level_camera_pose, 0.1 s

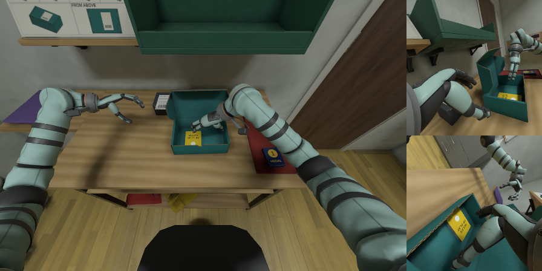R 19 420 343, -2 96 27, -100 0 -5, 81, tips 13 -17 100, 17 95 101, 3 96 102. L -254 355 371, 67 73 -14, -57 37 -73, 59, tips 13 -4 105, 18 -75 105, 3 -75 105. Base. Head 0 43. Camera 1313, 0 80 60, 100 0 0
R505605336498596527400500495081t500500500i500500500m500500500 L437589343567573486443537427059t500500500i500500500m500500500 B500500500 E500500

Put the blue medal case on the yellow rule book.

R518605332499597523400500494081 Li500499500m500499500
